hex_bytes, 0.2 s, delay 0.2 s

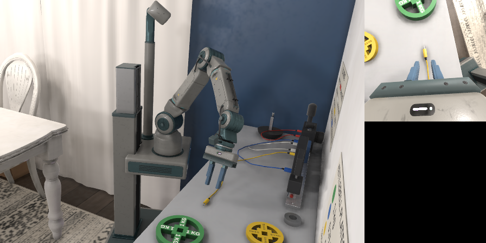R 140 538 912, -23 91 -35, -83 0 55, 30. Base. Camera 599, 2 33 94, 100 -6 0

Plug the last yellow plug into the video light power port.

8278058E180B7F27AEC00800800800
